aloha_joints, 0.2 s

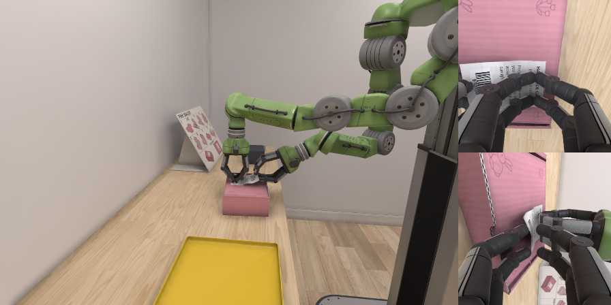R joints -37 -24 15 112 -21 -63 60, 495 -35 101, 87 5 -48, 48 3 88, 9, tips 18 -15 147, 18 10 146, -18 10 146, -18 -13 147. L joints -25 24 46 27 140 117 -11, 578 -32 80, 1 0 -100, 100 6 1, 0, tips 19 6 144, 18 -6 144, -18 -7 145, -18 5 144. Torso joints 727. Base. Camera 497 867 418, 11 -96 -26, -99 -12 1
[-0.433, 0.416, 0.797, 0.464, 2.451, 2.048, -0.195, 0.00, 0.019, 0.006, 0.144, 0.018, -0.006, 0.144, -0.018, -0.007, 0.145, -0.018, 0.005, 0.144, -0.653, -0.415, 0.257, 1.959, -0.361, -1.094, 1.040, 0.07, 0.018, -0.015, 0.147, 0.018, 0.010, 0.146, -0.018, 0.010, 0.146, -0.018, -0.013, 0.147, 0.727, 0.000, 0.000, 0.000]

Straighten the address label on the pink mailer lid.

[-0.431, 0.421, 0.772, 0.460, 2.464, 2.028, -0.185, 0.00, 0.019, 0.005, 0.144, 0.018, -0.002, 0.143, -0.018, -0.001, 0.143, -0.018, 0.002, 0.143, -0.653, -0.415, 0.259, 1.961, -0.357, -1.098, 1.038, 0.06, 0.018, -0.014, 0.146, 0.018, 0.009, 0.146, -0.018, 0.010, 0.146, -0.018, -0.013, 0.146, 0.726, 0.000, 0.000, 0.000]
